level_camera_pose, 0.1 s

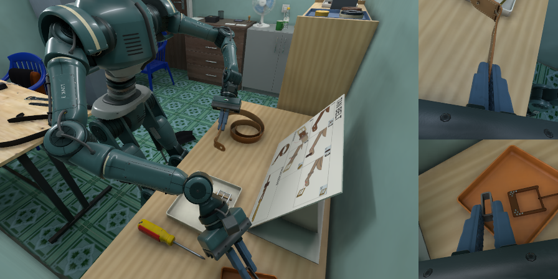R 80 507 176, 51 66 -55, -73 -1 -68, 13. L 45 476 664, -23 66 -72, -95 0 30, 3. Base. Camera 568, 0 63 78, 100 1 0
R520627294551566445427499432013 L511619416477566428405500530003 B500500500

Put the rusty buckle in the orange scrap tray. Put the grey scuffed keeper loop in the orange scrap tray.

R520631290551565444427499432000 L511618415475565429405499532000
